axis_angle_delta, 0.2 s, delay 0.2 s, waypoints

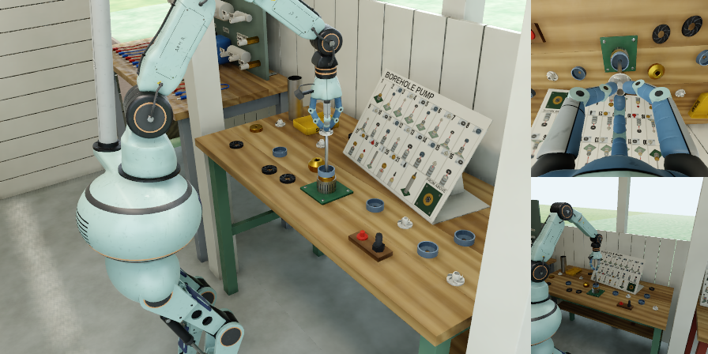R 457 -118 227, 0 0 -100, 54 84 0, 10, tips 0 -12 146, 12 7 146, -12 7 146. Base. Camera -421 -1302 880, 43 76 -49, 86 -52 -6

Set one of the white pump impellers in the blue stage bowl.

position: 0.0 0.0 -2.3; rotation: 0.30 0.86 0.42 0.3; gripper: 0.0; thumb: 0.0 0.8 -0.4; index: -1.0 -0.6 -0.6; middle: 0.9 -0.4 -0.4
base: 0.0 0.0 0.0
